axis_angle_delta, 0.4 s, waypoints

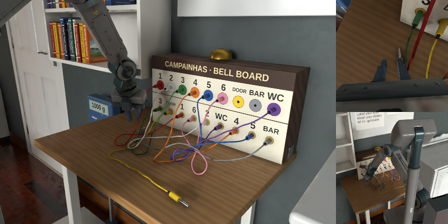R 631 260 58, 33 28 -90, 64 -77 0, 24. Camera 160 -542 394, 58 75 -32, 79 -61 1

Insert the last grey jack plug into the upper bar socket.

position: 1.4 -1.6 -3.4; rotation: 0.63 -0.74 -0.24 0.2
